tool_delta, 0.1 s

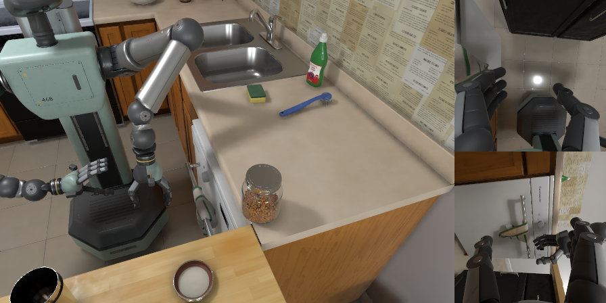R -446 817 728, 95 10 31, 10 -99 3, 126, tips 0 -76 145, 23 74 147, 0 74 147, -23 74 147. L -257 806 620, 1 94 -34, -95 -9 -29, 81, tips 0 49 145, 23 -49 147, 0 -49 147, -23 -49 147. Camera 1590, 0 68 73, 100 0 0

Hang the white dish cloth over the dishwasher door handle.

R500500500t500501500i500500500m500500500r500500500 L510511453504499500518t500510500i500491500m500492500r500492500
